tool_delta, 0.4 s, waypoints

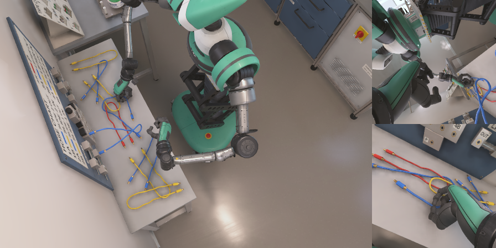R -357 1412 699, 19 96 -20, -88 7 -47, 0, tips 19 39 107, 21 54 109, 6 45 63, -10 43 56, -23 42 51. L -179 1204 477, -74 29 61, -64 0 -77, 14, tips 17 -27 106, 18 -67 107, 6 -44 74, -10 -41 66, -21 -39 60. Base. Camera 2209, -2 93 36, 100 2 0

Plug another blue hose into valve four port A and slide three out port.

R500500500500500500507t498492500i496509499m500499511r500498506l501498505 L500500500500500500499t500500500i500500500m500500500r500500500l500500500 B500500500
